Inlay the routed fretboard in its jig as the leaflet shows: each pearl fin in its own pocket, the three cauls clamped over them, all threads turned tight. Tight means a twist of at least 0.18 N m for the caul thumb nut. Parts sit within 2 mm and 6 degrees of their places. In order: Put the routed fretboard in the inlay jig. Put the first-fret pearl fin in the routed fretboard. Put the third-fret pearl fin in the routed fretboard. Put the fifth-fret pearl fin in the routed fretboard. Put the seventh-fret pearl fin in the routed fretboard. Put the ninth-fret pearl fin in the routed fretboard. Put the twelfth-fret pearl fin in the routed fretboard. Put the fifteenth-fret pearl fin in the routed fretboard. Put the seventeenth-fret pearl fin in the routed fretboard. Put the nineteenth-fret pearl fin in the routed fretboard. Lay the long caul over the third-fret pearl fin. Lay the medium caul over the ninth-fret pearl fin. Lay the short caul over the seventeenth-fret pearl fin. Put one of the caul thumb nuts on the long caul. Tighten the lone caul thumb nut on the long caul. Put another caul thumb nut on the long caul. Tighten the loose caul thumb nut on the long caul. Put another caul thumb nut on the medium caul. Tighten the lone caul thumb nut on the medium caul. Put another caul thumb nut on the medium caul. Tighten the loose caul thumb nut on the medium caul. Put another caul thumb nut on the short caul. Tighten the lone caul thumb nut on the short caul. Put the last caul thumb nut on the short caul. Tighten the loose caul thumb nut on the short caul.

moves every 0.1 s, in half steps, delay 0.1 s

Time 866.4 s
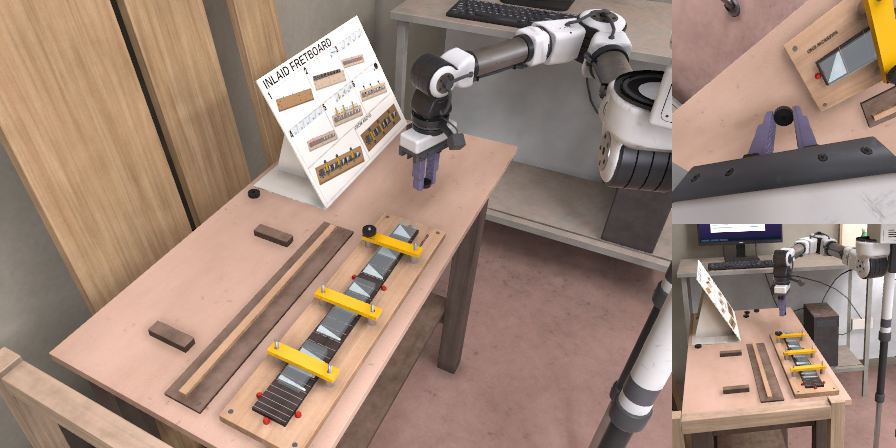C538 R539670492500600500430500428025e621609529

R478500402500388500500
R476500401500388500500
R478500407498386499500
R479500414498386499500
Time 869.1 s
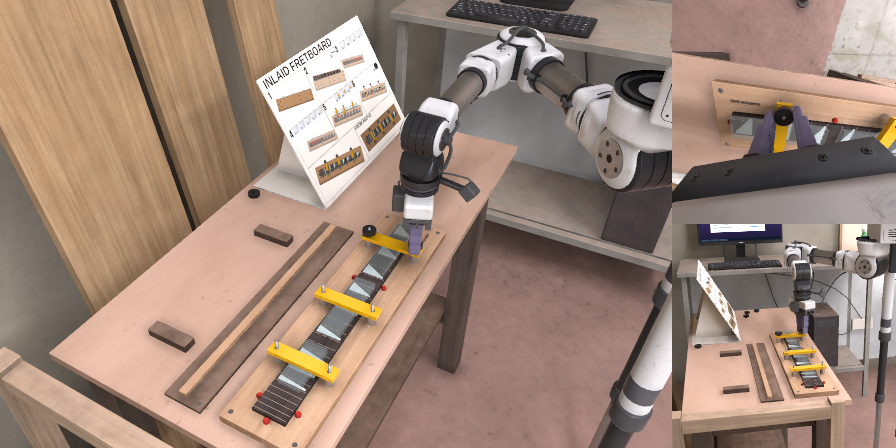C538 R531676454500600499474499403025e586615526

R499504497498622499500
R499504497498620499500
R499504497500620500500e501500503
R499504497500620500500
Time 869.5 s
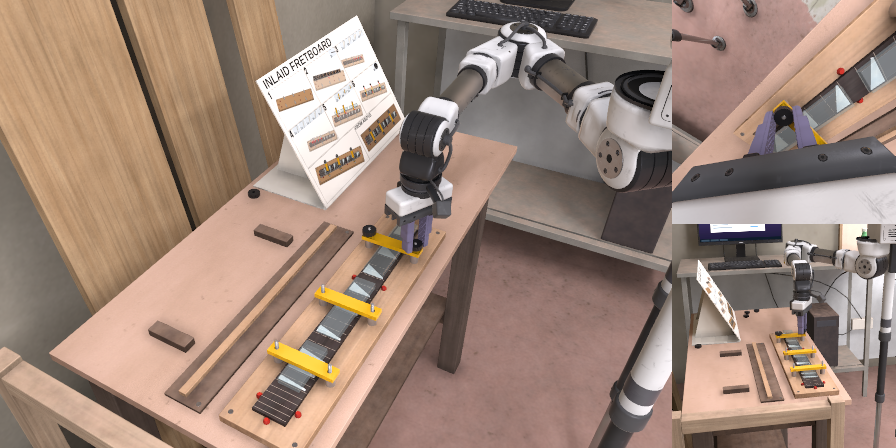C538 R531676454500600499409500459025e586613526

R500504496500622500500
R497504497499622502500
R497504497499620502500
R497504497499620502500
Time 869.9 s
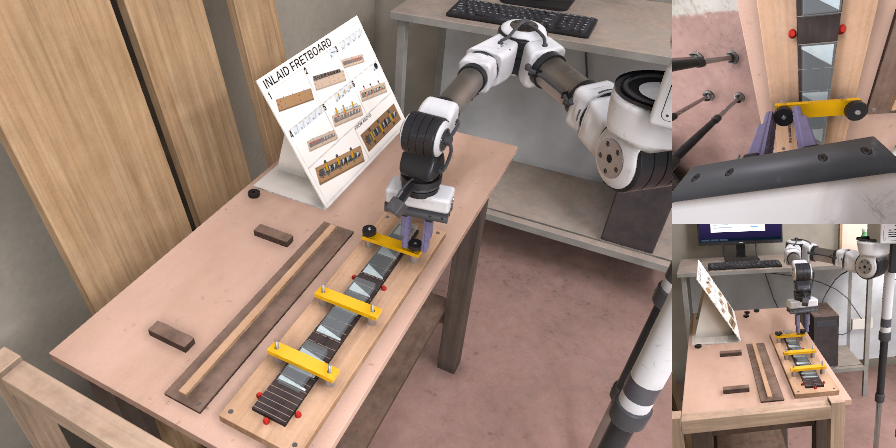C538 R531676454500600500411500546025e586611526

R497504497499622502500
R497504497499622502500e500498500
R497504497499620502500
R496504498499620502500
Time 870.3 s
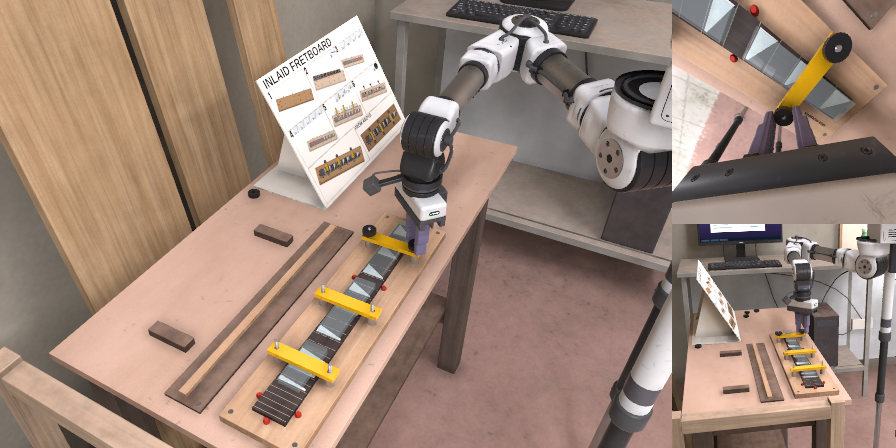C538 R531676454500600500480500598025e586609526

R496504498500622500500
R496504498500622500500
R496504498499620502500
R496504498500620500500e501496503
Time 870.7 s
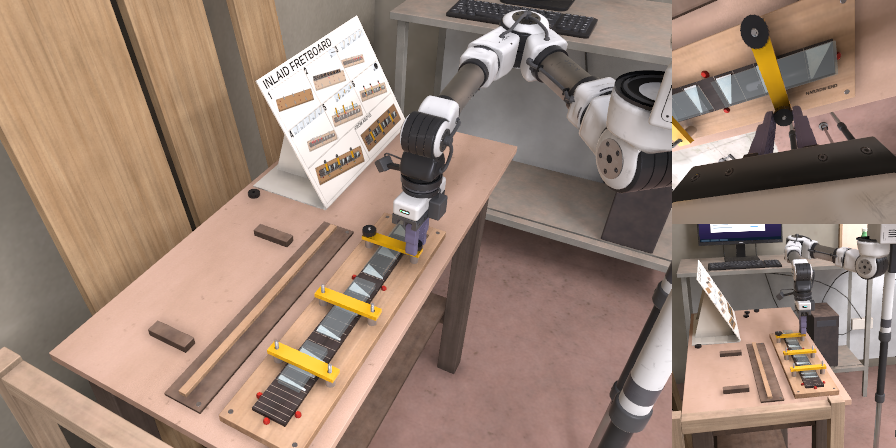C538 R531676454500600499564500577025e586607526

R498504499500622500500
R498504499500622500500
R498504499500612500500
R498502499500572500500
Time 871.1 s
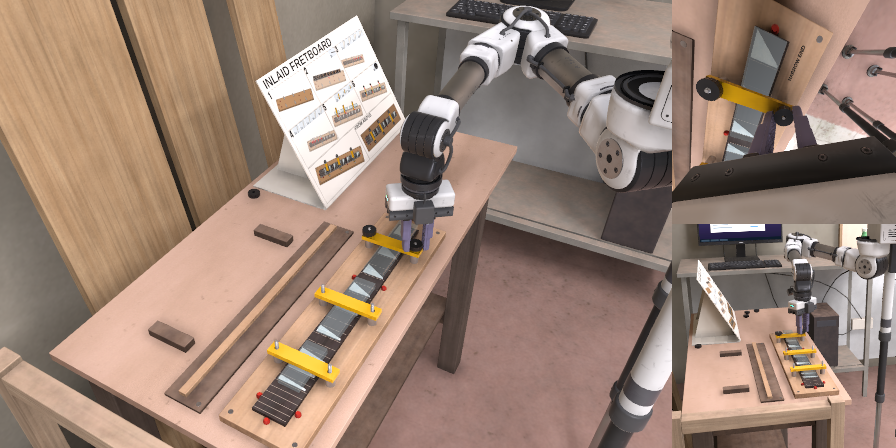C538 R531676454500600499600500498025e586605525

hold
hold
hold
R500502500500498500510
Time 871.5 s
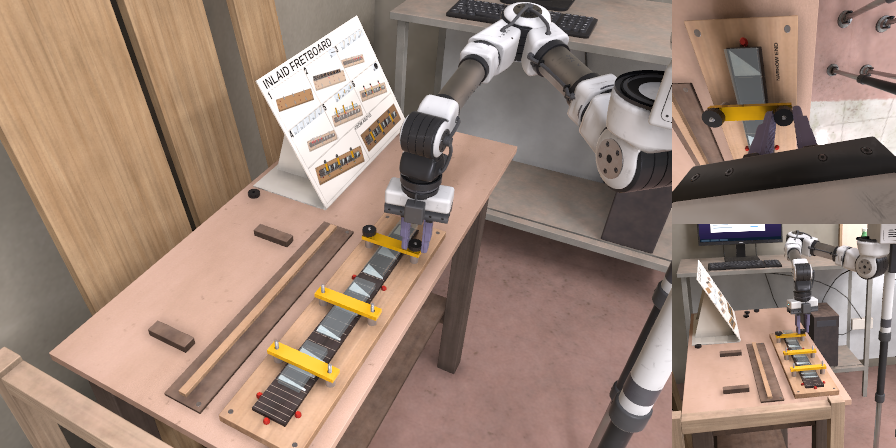C538 R531676454500600499595500468025e586604525

R500502500500490500507
R498502499500476500500
R498502499500456500500
R498502499500424500500
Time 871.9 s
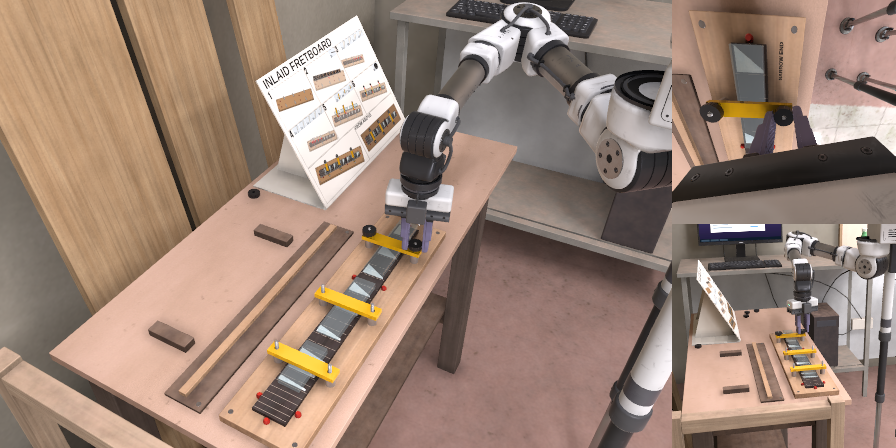C538 R531676454500600499598500480030e586604525

R500502500500396500500e502520505
R500500500500382500500
R500500500500380500500
R500500500500380500500
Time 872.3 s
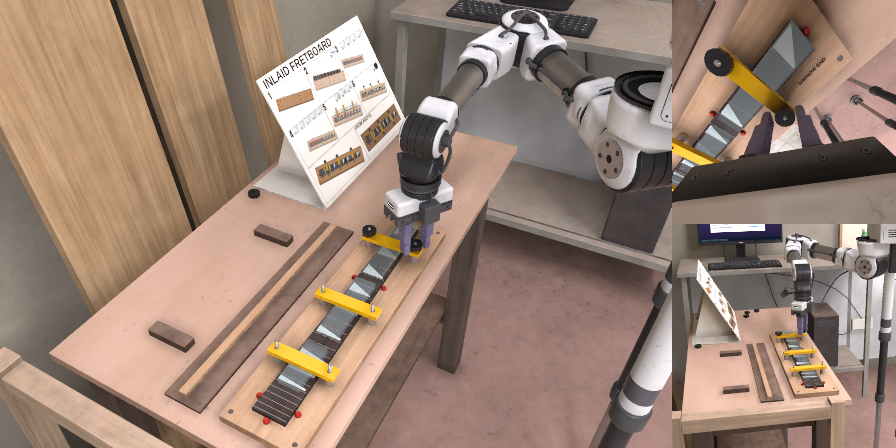C538 R531677454500600499584500554032e586607525

R500500500499380502500
R499500502499380502500
R500500500500380500500e499516502
R500500500500380500500
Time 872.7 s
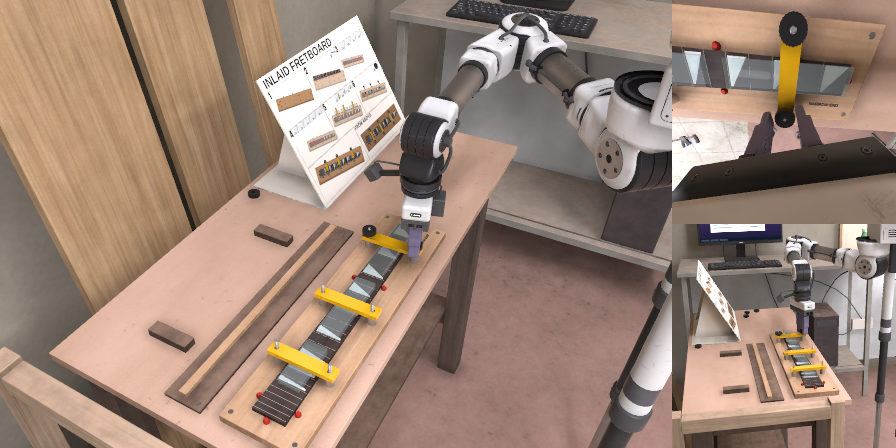C538 R531677454500600499510501599032e586608526

R500500500500380500500
R500498500500380500500
R500498500500378500500
R500500500500380500500
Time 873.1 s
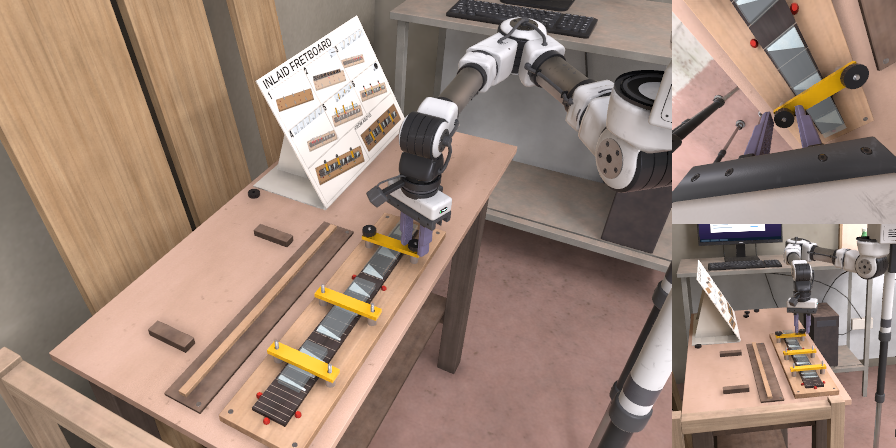C538 R531676454500600499429501570032e586611526

R500502500499380502500
R500500500499380502500e502516501
R500500500500380500500
R500500500500380500500
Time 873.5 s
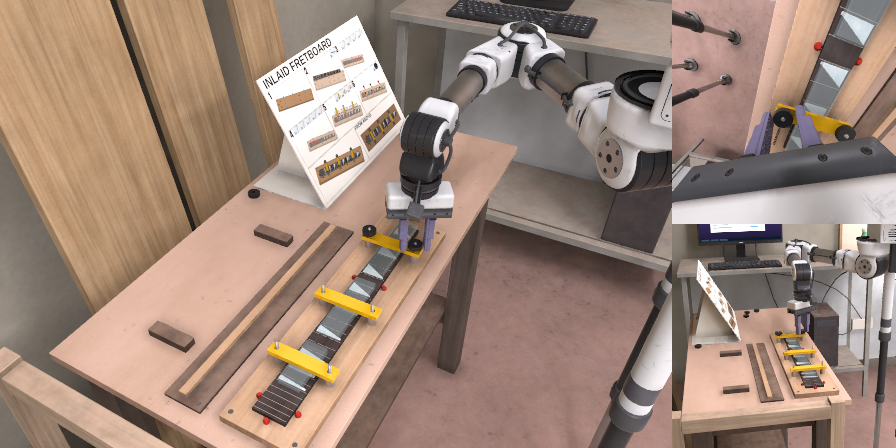C538 R531676454500600499401499488032e586613526

R500500500500380500500
R500500500500380500500
R500500500500380500500
R500500500500380500500e501512503
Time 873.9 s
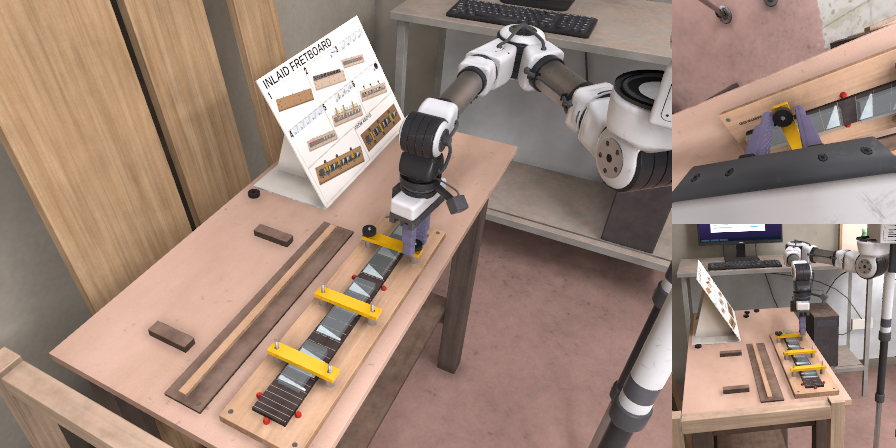C538 R531676454500600499448499415032e586614526

R500500500502380501500
R500500500502380501500
R500500500500388500500
R500500500500428500500
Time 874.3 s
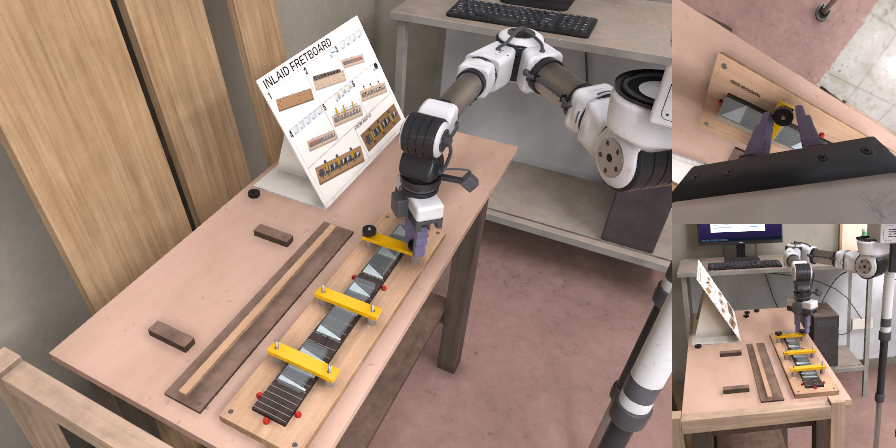C538 R531676454500600499534500406032e586615526

hold
R500500500500496500500
hold
hold
R500500500500504500482
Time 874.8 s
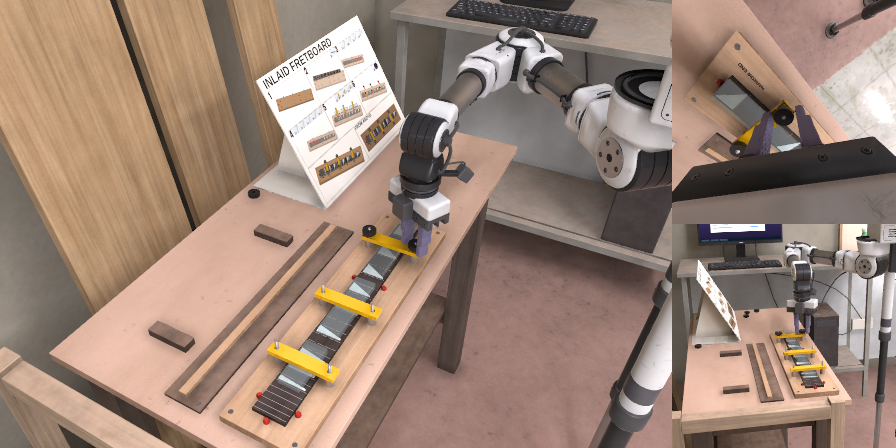C538 R531676454500600499553499415032e586615526

R500500500500512500500
R500500500500526500500
R500500500500544500500
R500500500500574500500e500504500
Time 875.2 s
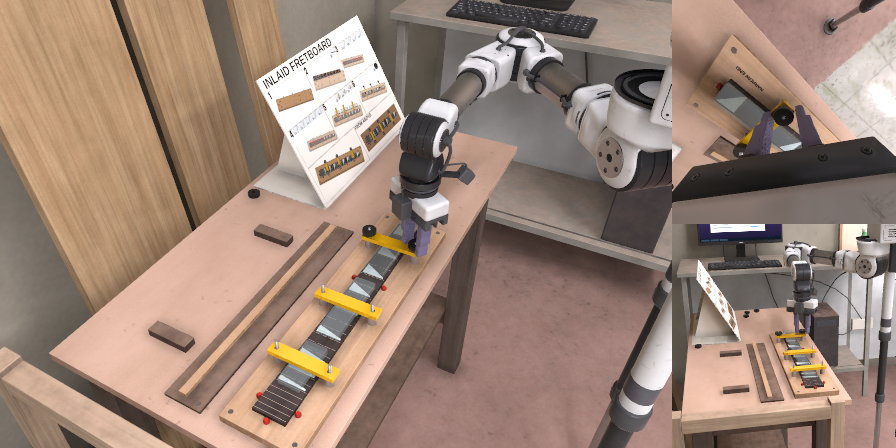C538 R531676454500600499544499410032e586615526

R503500499500604500500
R501500498500618500500
R501500498500620500500
R501500498498620499500
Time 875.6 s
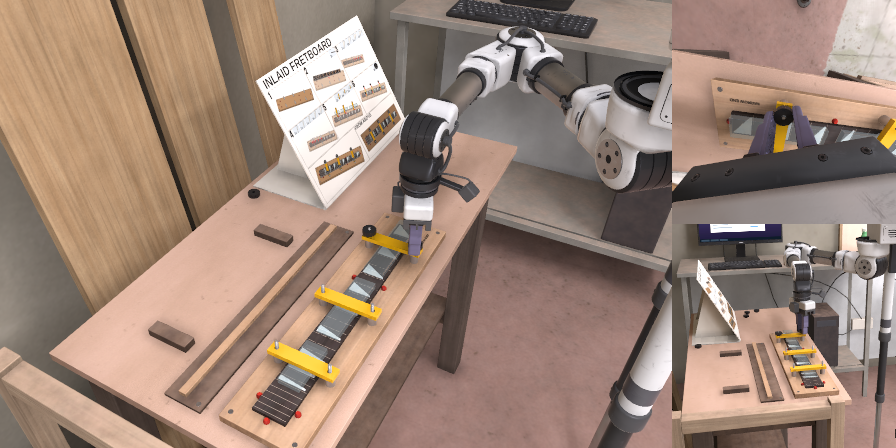C538 R531676454500600500476499403025e586615526

R502500496498620499500
R502500496500620500500e501500503
R500500496500620500500
R500500496498620499500
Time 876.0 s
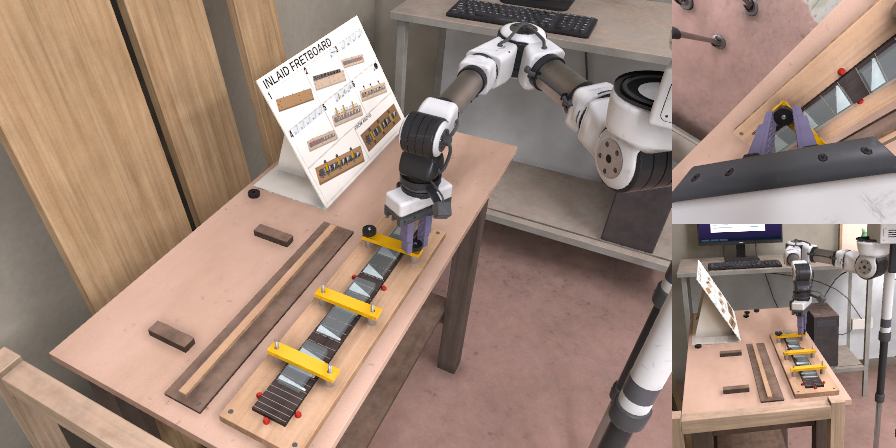C538 R531677455500600500409500458025e586613526

R498500495497620501500
R498500495499620502500
R498500495499620502500
R496500494499620502500
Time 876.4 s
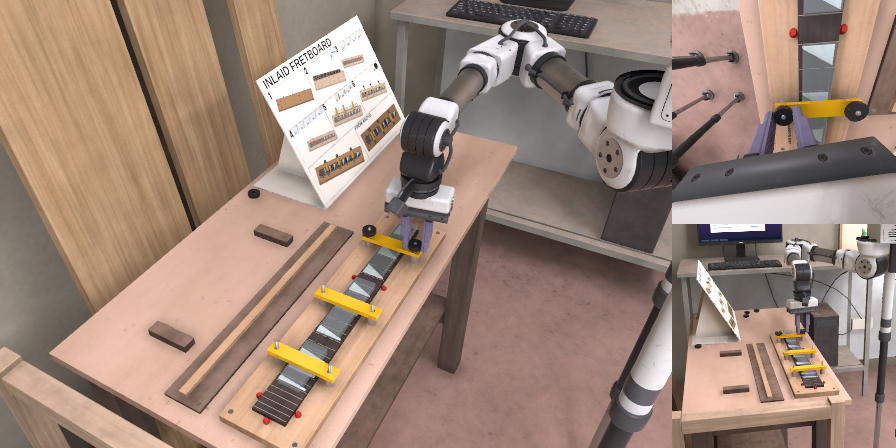C538 R531677455500600500411500545025e586611526

R495500496499620502500e498498499
R495500496499620502500
R495500496499620502500
R494500498499620502500
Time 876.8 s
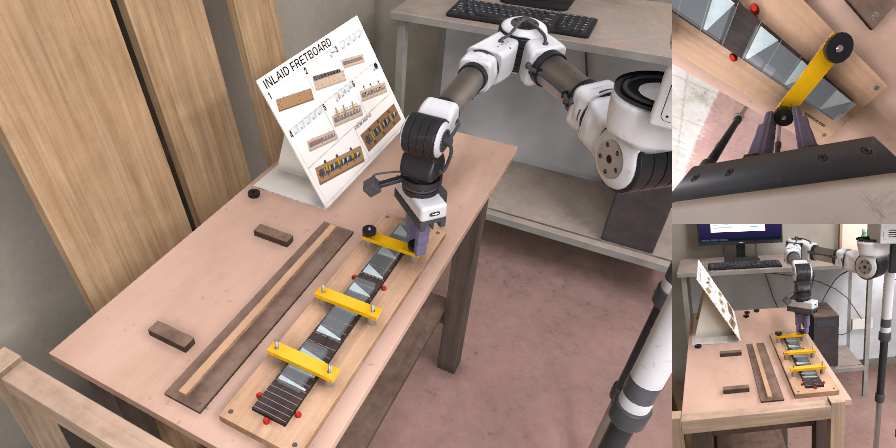C538 R531677454501600500480500598025e586610526

R494500498499620502500
R496500498499620502500
R496500498499620502500e499494497
R496500500500622500500
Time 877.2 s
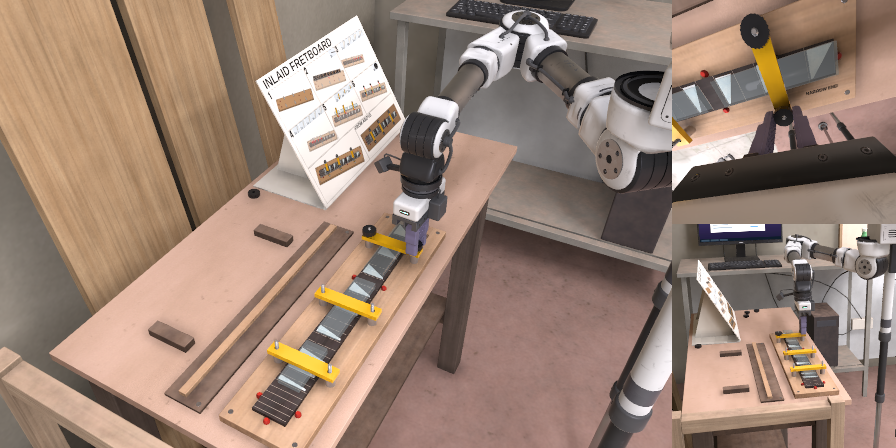C538 R531677454500600499564500577024e586607526

R496500500500622500500
R497500501500620500500
R497500501502612501500e500490500
R497500501502570501500
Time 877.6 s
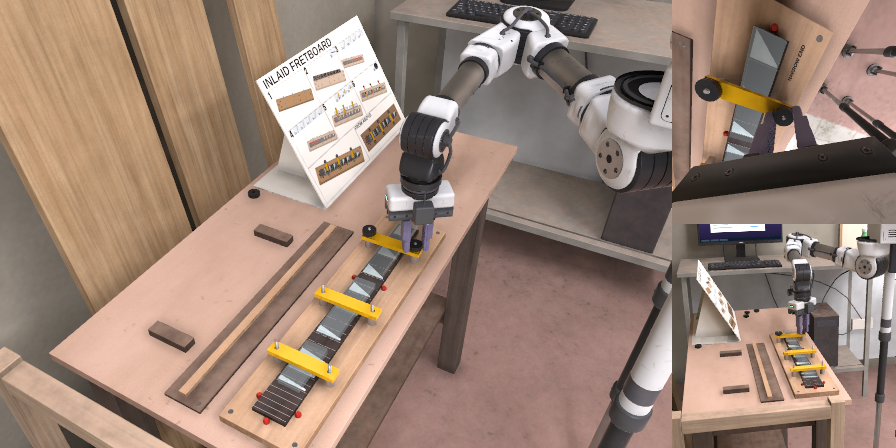C538 R531677454500600499600500498024e586605525

R498500499500526500500
hold
hold
R500500500500496500510
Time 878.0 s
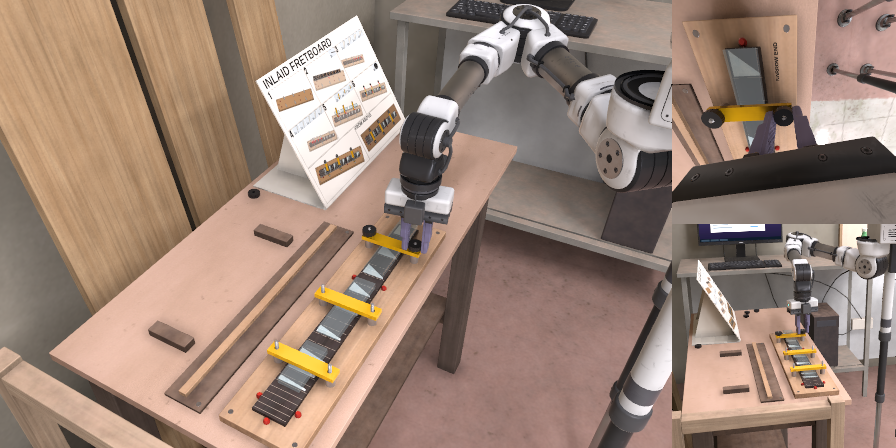C538 R531677454500600499594500467024e586604525

R500500500500488500508
R500500500500474500500
R500500500500456500500
R500500500500424500500
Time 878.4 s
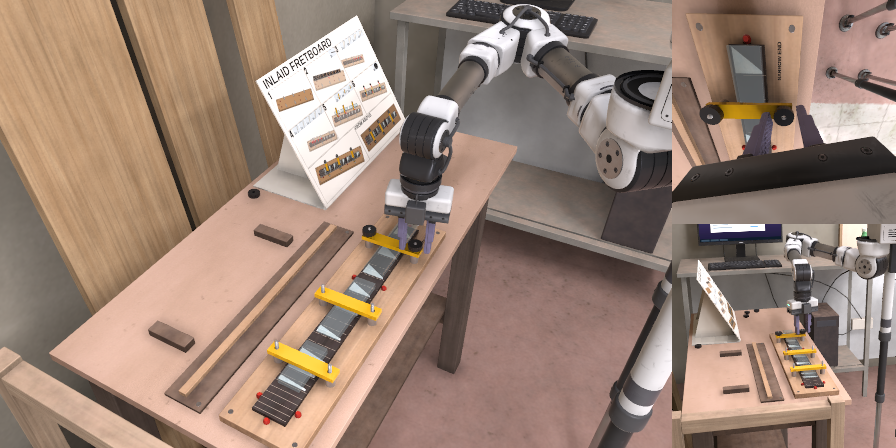C538 R531677454500600499597500476034e586605525

R500500500500396500500
R500500500499382502500
R500500500499380502500e500518500
R500500500500380500500
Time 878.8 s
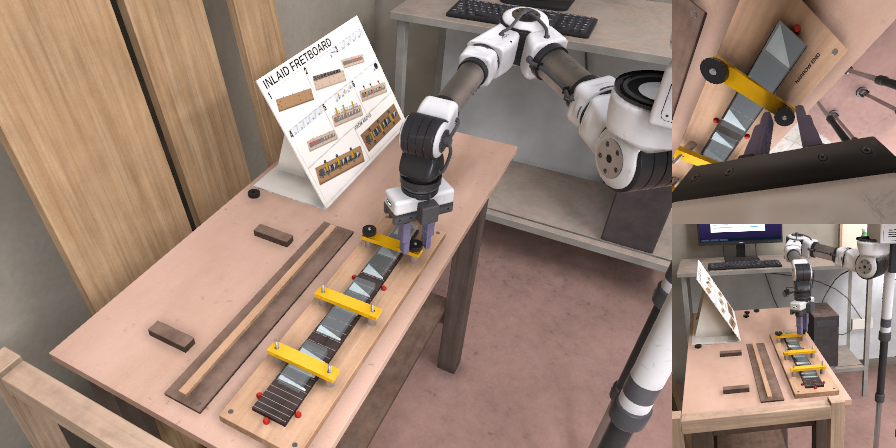C538 R531677454500600499590501544032e586606525

R500500500500380500500
R500500500500380500500
R500500500500380500500
R498500499500380500500
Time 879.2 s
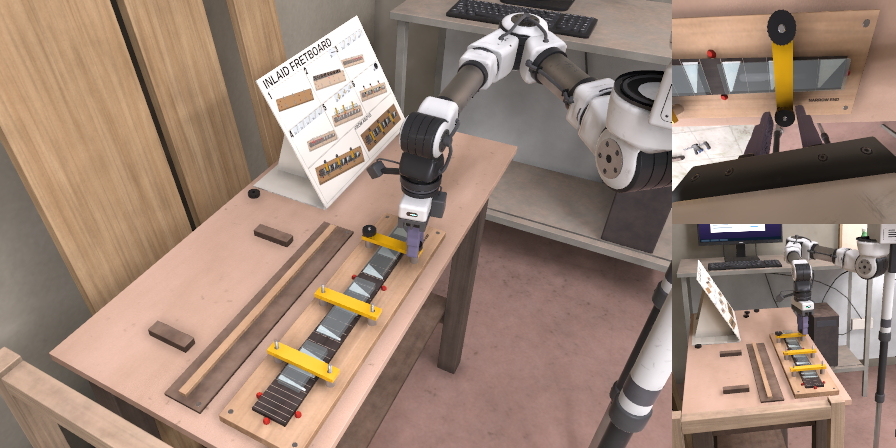C538 R531677454500600499521501598032e586609526

R500500500499380502500e502514501
R500500500499380502500
R500500500500380500500
R500500500500380500500
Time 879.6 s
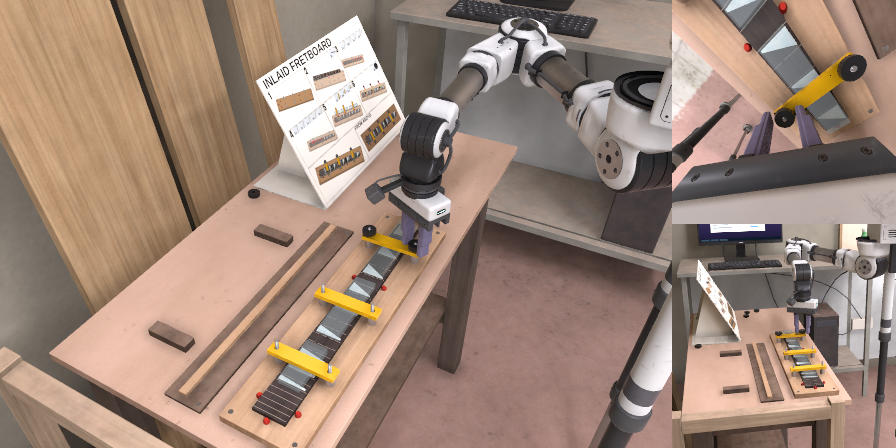C538 R531677454500600499437501578032e586611526

R500500500500380500500
R500500500500380500500e499514502
R500500500500380500500
R500500500500380500500
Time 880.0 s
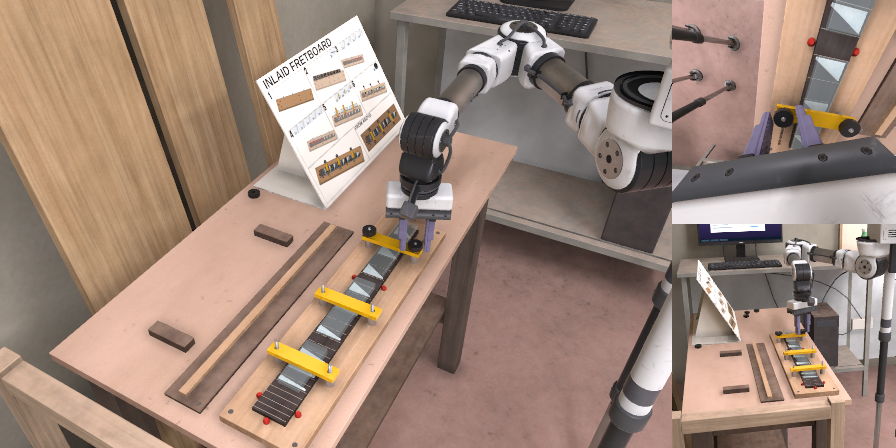C538 R531677454500600499400500499032e586613526

R500500500500380500500
R500500500499378502500
R500500500499378502500
R500500500500380500500e498510499
